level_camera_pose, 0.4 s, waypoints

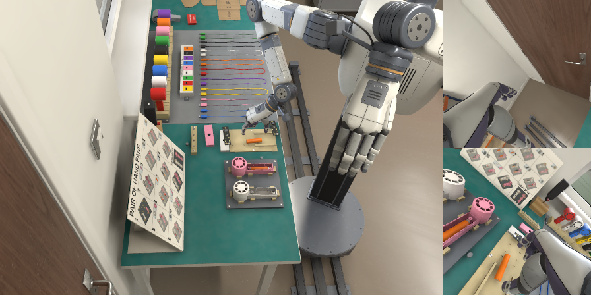R 166 1266 1032, 1 100 0, -99 1 -14, 52, tips 15 1 124, 15 93 125, 6 44 75, -10 40 66, -22 39 60. L 243 584 453, 0 100 0, 41 0 91, 96, tips 15 12 123, 21 -106 124, 4 -106 125, -13 -107 122, -28 -104 102. Base. Camera 1342, 2 80 60, 100 -2 0
R541816508501600500401501486052t500500500i500500500m500500500r500500500l500500500 L561646363500600500541500591096t500500500i500500500m500500500r500500500l500500500 B500500500

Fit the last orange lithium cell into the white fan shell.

R542829508500600500401500486052r500499500
